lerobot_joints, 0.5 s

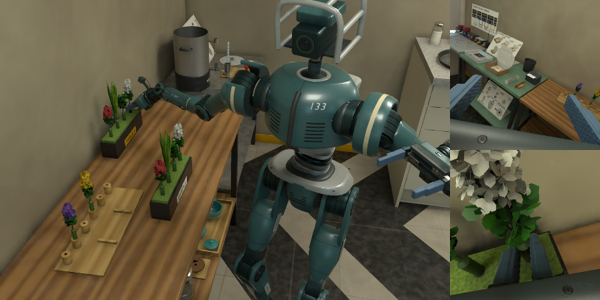R joints 153 138 -75 41 -124 40 -48, -73 -912 111, 24 -81 -53, -96 -29 0, 14. L joints -35 43 81 140 -59 61 -18, 298 339 470, 82 -56 -11, -56 -83 4, 110. Torso joints 447. Base. Camera 1188 451 1080, -69 -46 -56, -55 83 0
{"right_j1.pos": 152.6, "right_j2.pos": 137.8, "right_j3.pos": -75.1, "right_j4.pos": 40.9, "right_j5.pos": -123.7, "right_j6.pos": 40.2, "right_j7.pos": -48.4, "right_grip.pos": 12, "left_j1.pos": -34.8, "left_j2.pos": 43.3, "left_j3.pos": 81.4, "left_j4.pos": 140.1, "left_j5.pos": -58.9, "left_j6.pos": 61.5, "left_j7.pos": -18.4, "left_grip.pos": 100, "t1.pos": 447.4, "forward.pos": 0.0, "left.pos": 0.0, "turn_left.pos": 0.0}

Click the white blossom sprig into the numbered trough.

{"right_j1.pos": 153.0, "right_j2.pos": 136.5, "right_j3.pos": -74.6, "right_j4.pos": 36.0, "right_j5.pos": -121.3, "right_j6.pos": 38.5, "right_j7.pos": -52.8, "right_grip.pos": 0, "left_j1.pos": -34.9, "left_j2.pos": 43.5, "left_j3.pos": 81.6, "left_j4.pos": 140.5, "left_j5.pos": -59.0, "left_j6.pos": 61.3, "left_j7.pos": -17.9, "left_grip.pos": 100, "t1.pos": 447.2, "forward.pos": 0.0, "left.pos": 0.0, "turn_left.pos": 0.0}
